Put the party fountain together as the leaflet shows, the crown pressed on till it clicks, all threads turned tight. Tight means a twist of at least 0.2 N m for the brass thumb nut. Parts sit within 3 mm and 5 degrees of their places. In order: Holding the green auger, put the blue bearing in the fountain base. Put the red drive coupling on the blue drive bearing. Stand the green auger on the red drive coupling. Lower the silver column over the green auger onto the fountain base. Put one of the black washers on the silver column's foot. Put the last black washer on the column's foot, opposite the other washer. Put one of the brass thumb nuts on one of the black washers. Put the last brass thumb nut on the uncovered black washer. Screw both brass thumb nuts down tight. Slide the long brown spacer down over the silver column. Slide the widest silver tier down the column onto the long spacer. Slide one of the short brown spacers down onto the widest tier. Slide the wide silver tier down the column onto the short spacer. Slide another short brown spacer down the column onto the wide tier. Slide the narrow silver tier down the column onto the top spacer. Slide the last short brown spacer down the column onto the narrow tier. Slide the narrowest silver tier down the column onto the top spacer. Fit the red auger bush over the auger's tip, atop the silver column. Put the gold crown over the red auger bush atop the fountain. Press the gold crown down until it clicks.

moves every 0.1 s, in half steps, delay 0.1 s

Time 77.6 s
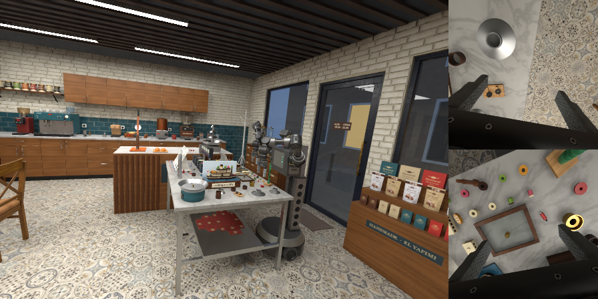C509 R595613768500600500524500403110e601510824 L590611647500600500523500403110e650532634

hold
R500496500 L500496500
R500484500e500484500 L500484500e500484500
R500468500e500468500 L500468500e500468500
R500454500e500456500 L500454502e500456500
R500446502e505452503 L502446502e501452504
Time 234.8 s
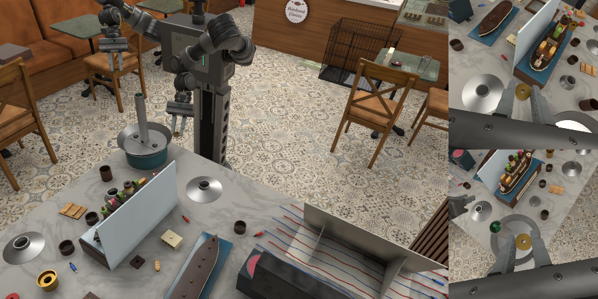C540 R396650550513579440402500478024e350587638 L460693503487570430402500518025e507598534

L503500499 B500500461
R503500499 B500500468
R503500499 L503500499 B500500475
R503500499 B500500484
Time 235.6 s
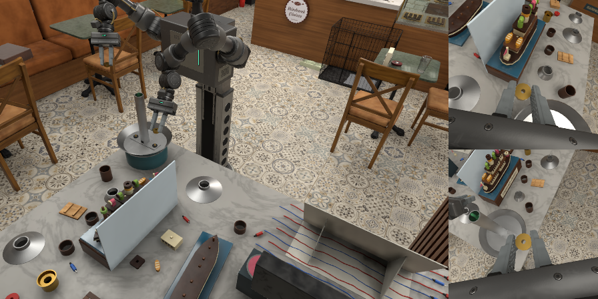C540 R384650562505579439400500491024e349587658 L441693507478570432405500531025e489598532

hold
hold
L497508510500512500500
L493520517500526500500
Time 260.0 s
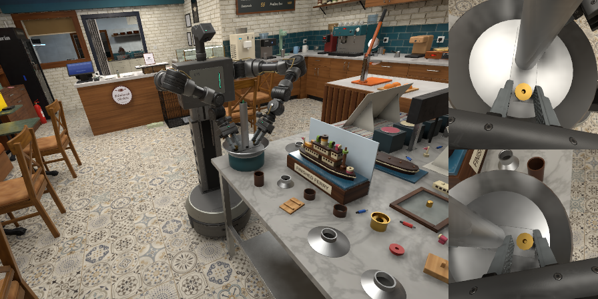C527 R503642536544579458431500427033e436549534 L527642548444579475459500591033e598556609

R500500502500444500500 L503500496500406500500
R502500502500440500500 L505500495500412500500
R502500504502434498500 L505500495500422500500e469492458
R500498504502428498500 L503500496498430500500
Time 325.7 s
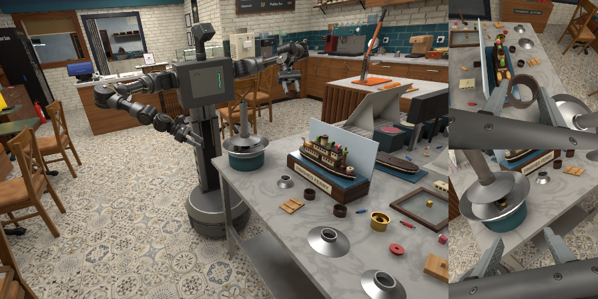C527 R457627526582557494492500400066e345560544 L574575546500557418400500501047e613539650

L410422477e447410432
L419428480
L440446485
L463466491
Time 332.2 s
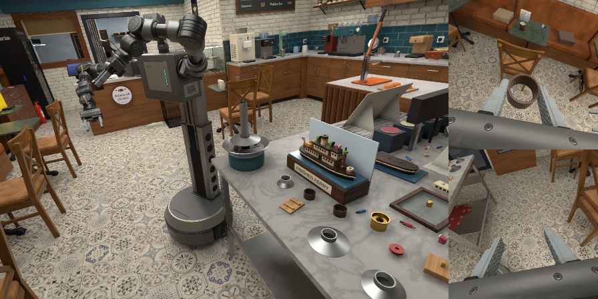C527 R301610567537557427411501455066e258543674 L361538494430558457447500585047e468500505

B547500499
B537500498
B528500498
B518500499
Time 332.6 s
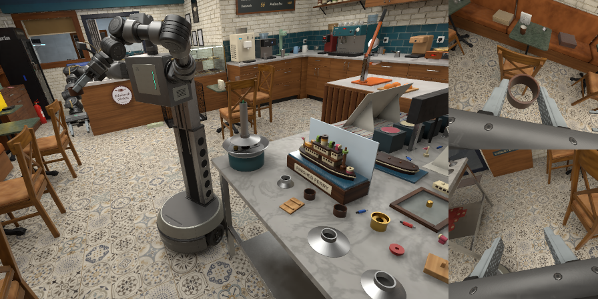C527 R289610553537557427410501456066e246543660 L349538480430558458448500585047e455499489

B509500500
B504500503
B507500508
B513500515
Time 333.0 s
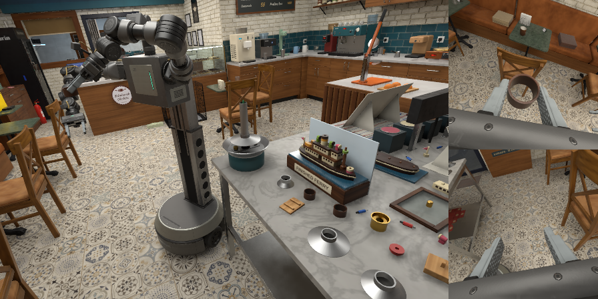C527 R287610551537557427410500455066e243543656 L347538478430557457448500585047e451500485

B519500520
B525500525
R499502494500498500500 L499504494 B532501531
B537501536
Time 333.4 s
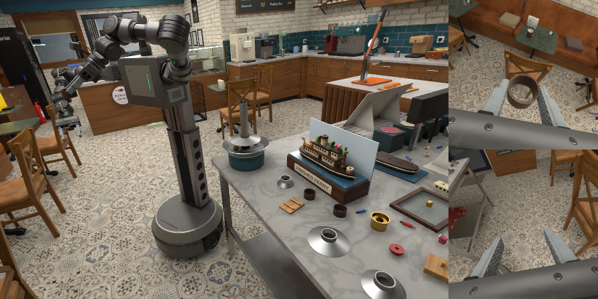C527 R286610537541557429413500450066e237543642 L350538468433558453443500582047e454499482

B542501540
B547502544
B552502552
B556503555
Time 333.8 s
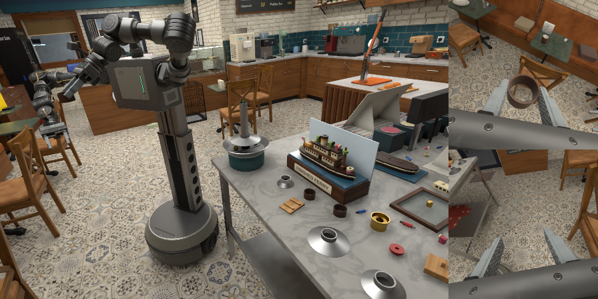C527 R288610504552557436422500437066e223543597 L362538445441557444431500573047e463500473

B559503557
L504500498 B563503561
B567504563
R502500500 B570504568
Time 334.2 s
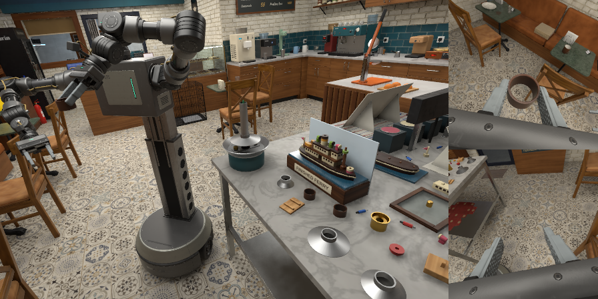C527 R294610469561557444432500426066e217543559 L376538423450558436421500562047e470500467

L503502496500498500500 B572505570
B574505571
L504500500 B576505572
B576505572
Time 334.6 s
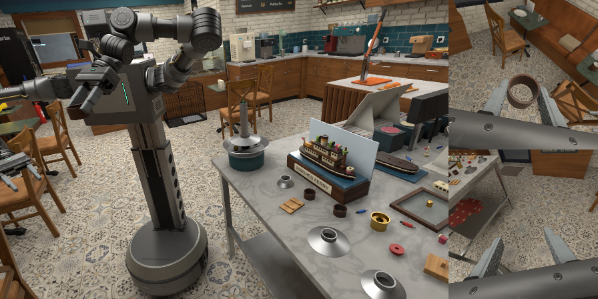C527 R312610425571557458449500414066e218543498 L402538396465557426410500543047e484499459

B576506574
B576506574
R504498501 B576506572
B575505569
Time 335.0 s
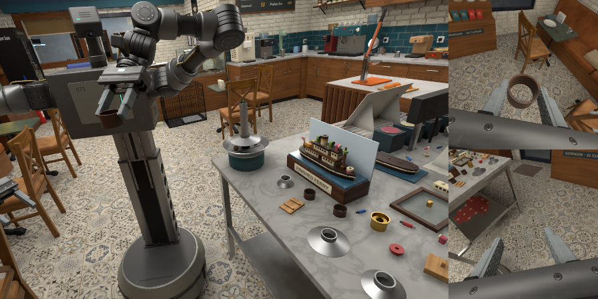C527 R344610378579557477472500404066e238543418 L438538372484558420402500520047e505499453

B573505569
B572505569
B569505567
B567505562
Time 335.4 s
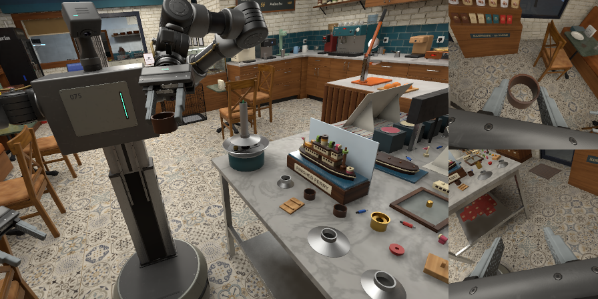C527 R374610350582557492490500401066e259543376 L468538361499558418400500502047e517499453

B563504559
L499498504 B560504556
R498498502 B556504552
B551503548
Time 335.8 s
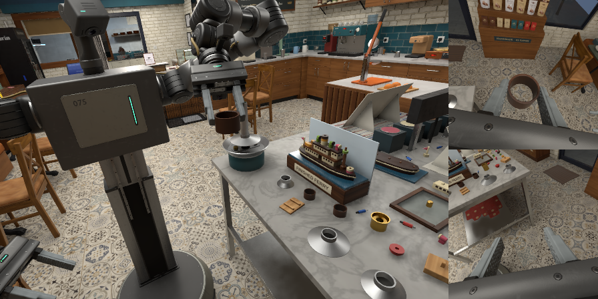C527 R409610327582557506507500400066e291543332 L499538355513558419401500484047e531499454

B546503542
L499498504 B541502537
R497498504 B536502532
B531502526
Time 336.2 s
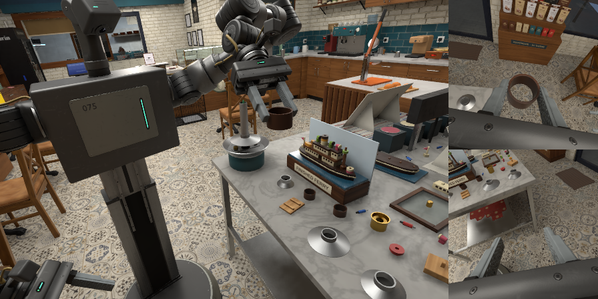C527 R436610316580557517520500402066e320543303 L522538355524558422404500471047e541499457

L496498500 B525501520
R498498500 B519501512
R494498501 L494498501 B513501509
B507501506
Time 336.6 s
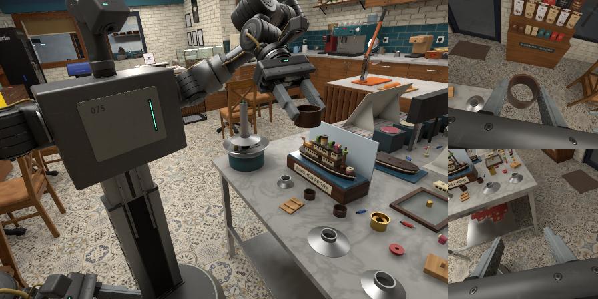C527 R451610310579557522527500404066e337543289 L534538354528558423406500465047e547499458

B503501503
B501501507
B500501515
L502500500500502500500 B500501524
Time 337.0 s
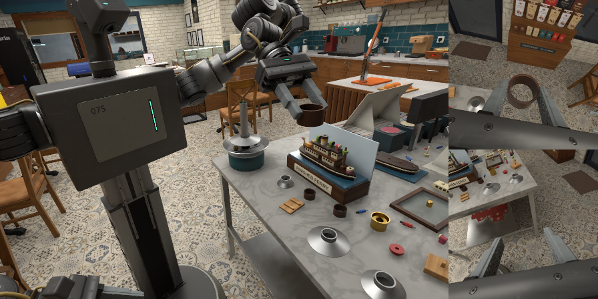C527 R453610310579557523528500404066e342543287 L535538356530557424407500463047e548499460

R504500501 L504500501 B501501531
L504500503 B502501537
L502500504 B502501543
B502501548
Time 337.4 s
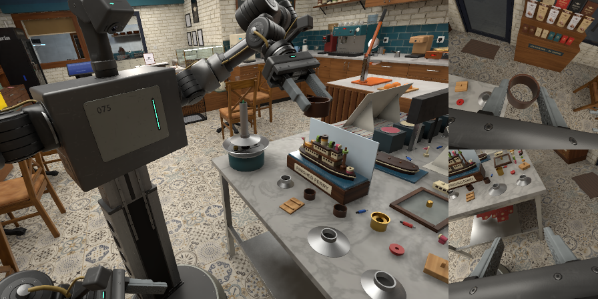C527 R464610315576557530537500407066e353543282 L542538368536558427410500456047e546500470

B502501553
B502501559
R502500502 L500500502 B502501566
B502501571
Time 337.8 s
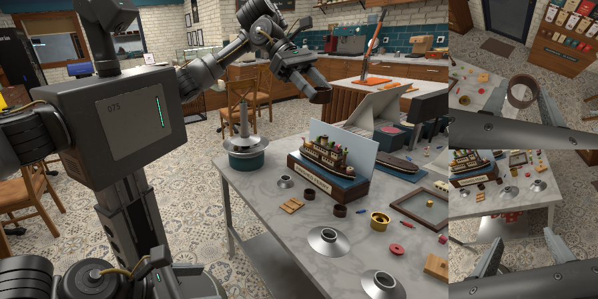C527 R483610325571557542551500414066e378543275 L552538390547558433418500442047e539500491

B503501574
R500498502 L500498504500498500500 B503501577
B503501580
B502501583
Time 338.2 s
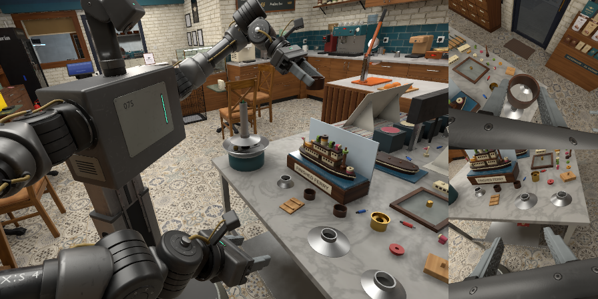C527 R507610345560557557569500427066e414543273 L559538423561558446434500425047e525500518

B502501587
B503501587
L498500502 B503502588
B503502585
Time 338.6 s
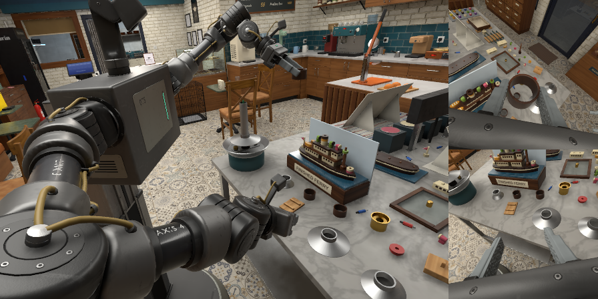C527 R527610373543557570585500447066e455543279 L558538462573557463455500411047e501499545

B502502585
B502502584
B502502583
B502502580
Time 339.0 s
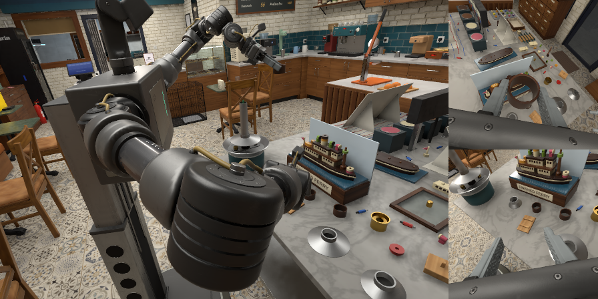C527 R540610404525557578595500470066e493543296 L548538498580558482478500402047e472499564

B502502576
B502502572
B501502569
B501502563
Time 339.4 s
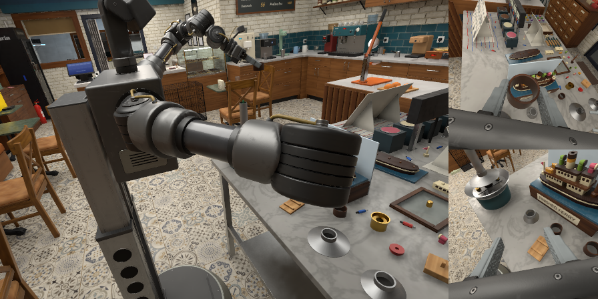C527 R545610434507557582600500491066e524543319 L532538527582558500500500400047e442499576

B501502560
B501502554
L502500500 B501502546
R500500498 B501502539
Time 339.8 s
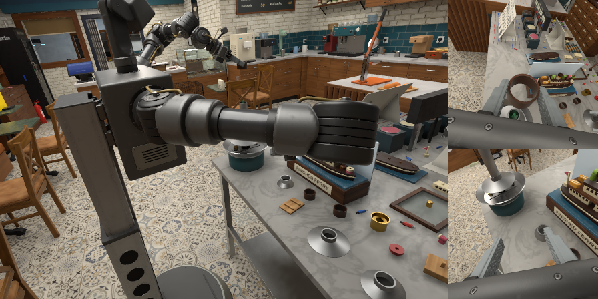C527 R543610456493557582600500508066e542543340 L515538546581557514517500401047e418499579

R501500496 B501502533
B500502525
B500502519
L500500498 B500502511
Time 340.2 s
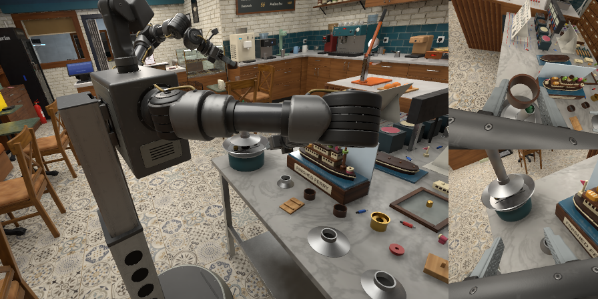C527 R541610468486557581599500517066e551543354 L505538555579558521525500403047e405499579

R500500498 L502500498500502500500
L504500498
hold
hold
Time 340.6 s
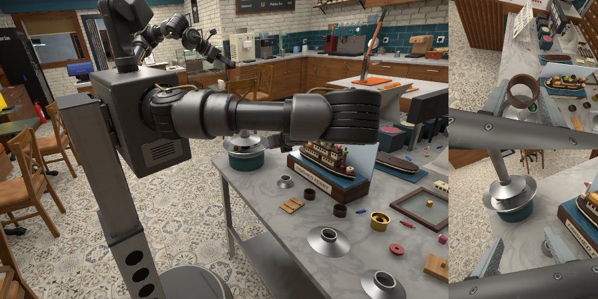C527 R541610469485557581598500518066e553543356 L504538556579558521526500403047e402500579

hold
hold
R504506487 L503512496500504500500 B500500500
R514516470500498500500 L509528489500508500500
R525530444500496500500 L518552480500516500500
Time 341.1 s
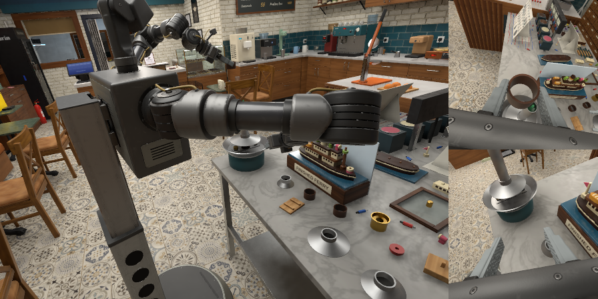C527 R541610468485557581598500518066e552543355 L504539556579558520525500403047e402500579

R533542425500494500500 L523570471500522500500
R541552408500494500500 L528590466500528500500
R544554400500494500500 L532598462498530500500
R545558396500494500500 L530596464498528500500e521574520
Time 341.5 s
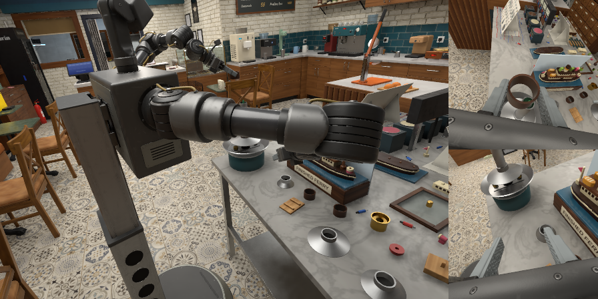C527 R547618454483557580598500521066e547546345 L509552550581558509511500401047e405510584

R545558396500494500503 L525580471500524500500e516562514
R547558395500492500500 L517558478500518500500e507546511
R545556396500492500500e481518476 L510540485500512500500
R545556396498494500500e486524482 L505528493
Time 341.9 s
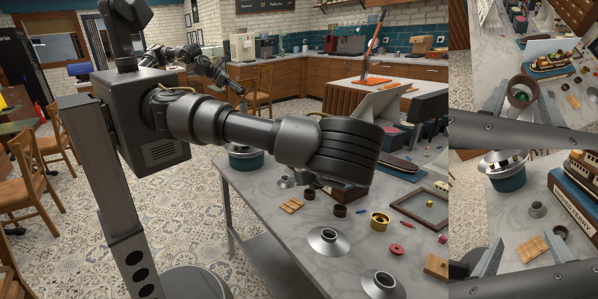C527 R557630433479557580597500526066e542549335 L514569544581558495494500400047e409523587

R545558396498494500500 L502528498
R546558398500494500500 L500526500
R546556400500494498500 L498524500
R541552406498494498500 L498514500
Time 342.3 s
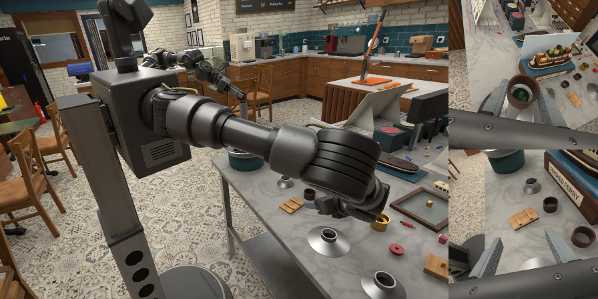C527 R566641411475557578595500530069e540554333 L515574543581558493492500400047e410528587

R536546417498494500500
R527534440500496500500 L500500500
R517522460
R508510483
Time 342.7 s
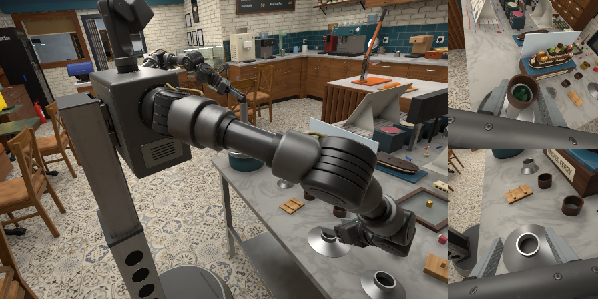C527 R574651394472557577594500534069e541560337 L515576543581558493492500400047e410529588

hold
R500500500
hold
hold
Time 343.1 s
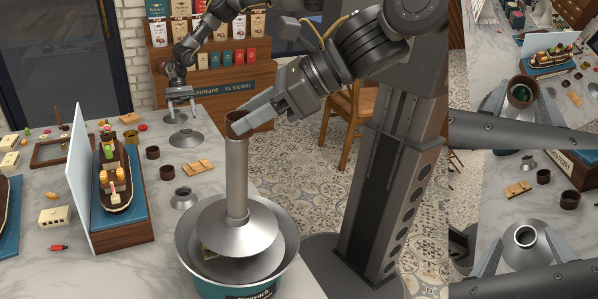C531 R460634527519557420403500477069e500544578 L502559370420558516520500598047e601511314

hold
hold
L502498500
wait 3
L496496501
L493494504
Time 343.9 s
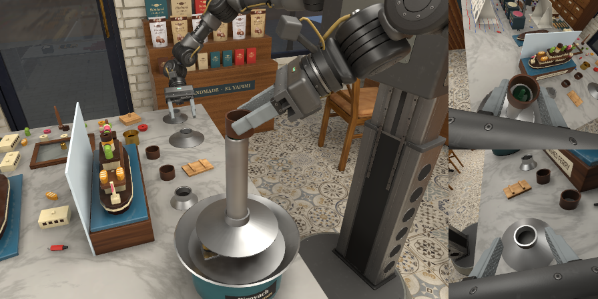C531 R460634527519557420403500477069e500544578 L502558370420558516520500598047e601511314

L493498506
L495504505
L499506502
hold
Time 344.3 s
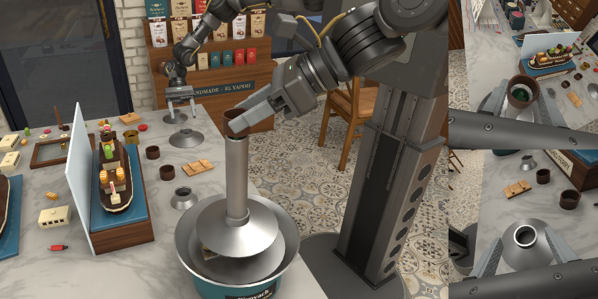C531 R460634527519557420403500477069e500544578 L501558371420558516520500598047e600511314

hold
hold
hold
L500506500
L500514500
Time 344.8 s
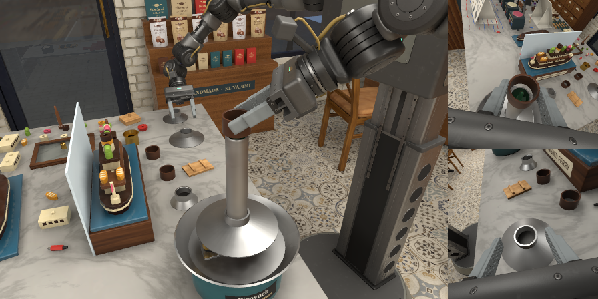C531 R460634527519557420403500477069e500544578 L501559371420558516520500598047e599511314

L500522500
L500530498
L500546500
L500562500
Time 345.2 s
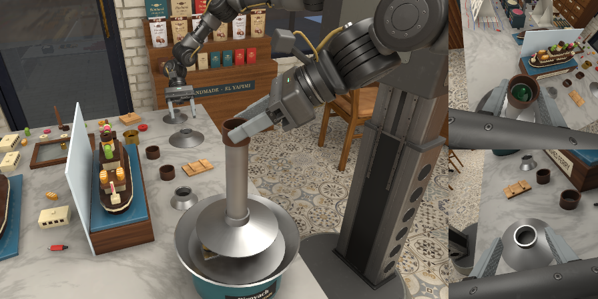C531 R460634527519557420403500477069e500544578 L501564371420558516520500598047e599514314

L500580500e499558496
L500590500e501566498
L502594500e504570499
R500500500500498500500 L502594500e506568499
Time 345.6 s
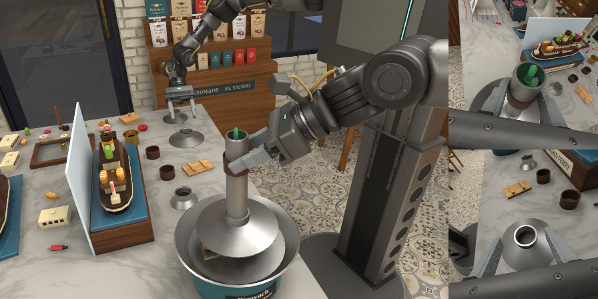C531 R460634527519557420403500477069e500543578 L501580371420558516520500598047e599525313

L502592500e505566503
L500582500
L502564500
L500540500
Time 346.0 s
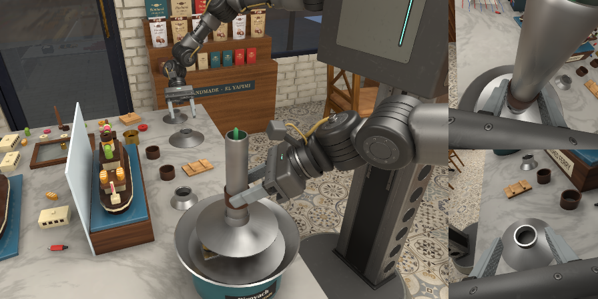C531 R460634527519557420403500476069e500544577 L501598371420558516520500598047e599539314

L502524500
L502518501
hold
L500504500
